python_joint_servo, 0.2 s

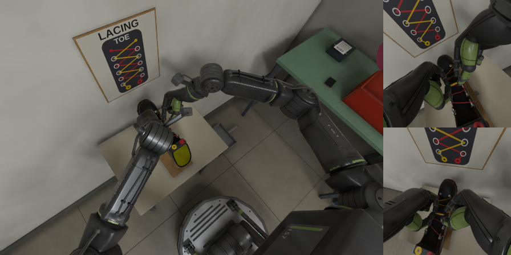R joints 80 28 -72 81 82 -67 69, 567 -17 204, -30 59 -75, 92 -1 -38, 6, tips 15 32 124, 15 61 125, 7 44 74, -10 41 66, -21 39 60. L joints 75 24 -69 94 50 -80 68, 563 23 187, -4 -22 -97, -100 1 4, 0, tips 18 -36 106, 20 -50 108, 6 -44 67, -10 -41 60, -22 -40 54. Torso joints 234. Base. Camera 314 154 800, 27 -34 -90, -62 -78 11
right.servo_j([1.394, 0.492, -1.259, 1.418, 1.433, -1.173, 1.207])
right.gripper.move(0.006)
right.move_thumb(0.015, 0.032, 0.124)
right.move_index(0.015, 0.061, 0.125)
right.move_middle(0.007, 0.044, 0.074)
right.move_ring(-0.010, 0.041, 0.066)
right.move_little(-0.021, 0.039, 0.060)
left.servo_j([1.309, 0.422, -1.199, 1.639, 0.876, -1.392, 1.187])
left.gripper.move(0.000)
left.move_thumb(0.018, -0.036, 0.106)
left.move_index(0.020, -0.050, 0.108)
left.move_middle(0.006, -0.044, 0.067)
left.move_ring(-0.010, -0.041, 0.060)
left.move_little(-0.022, -0.040, 0.054)
torso.move(0.234)
base.move(0.000, 0.000, 0.000)

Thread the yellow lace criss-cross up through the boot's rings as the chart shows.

right.servo_j([1.393, 0.495, -1.260, 1.424, 1.429, -1.171, 1.212])
right.move_thumb(0.014, 0.032, 0.124)
right.move_middle(0.007, 0.044, 0.075)
right.move_ring(-0.010, 0.041, 0.065)
left.move_thumb(0.018, -0.039, 0.105)
left.move_index(0.020, -0.047, 0.106)
